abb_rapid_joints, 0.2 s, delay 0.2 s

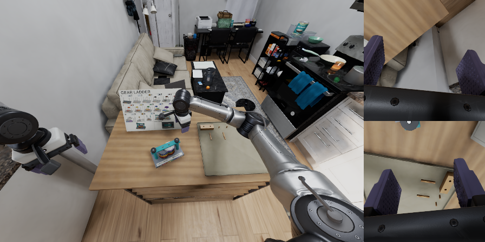R joints 56 48 -50 100 70 -105 145, 532 -311 233, 0 0 -100, 97 -25 0, 69. L joints 96 29 -86 85 95 -97 56, 585 137 375, 0 0 -100, 0 100 0, 94. Torso joints 467. Base. Head -40 50. Camera 219 -50 752, 49 -41 -77, -64 -77 0
T_ROB_R: MoveAbsJ [55.6,48.0,-50.2,99.6,69.6,-105.1,145.4], vmax, fine, tool0;
T_ROB_R: g_MoveTo 69.2;
T_ROB_L: MoveAbsJ [96.3,28.9,-86.2,84.8,94.9,-97.3,56.4], vmax, fine, tool0;
T_ROB_L: g_MoveTo 94.0;
Set_torso [466.5];
Set_base [0.0,0.0,0.0];
Set_head [-39.9,50.0];

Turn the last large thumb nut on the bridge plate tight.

T_ROB_R: MoveAbsJ [56.5,48.7,-50.0,99.3,70.5,-105.6,144.8], vmax, fine, tool0;
T_ROB_R: g_MoveTo 69.6;
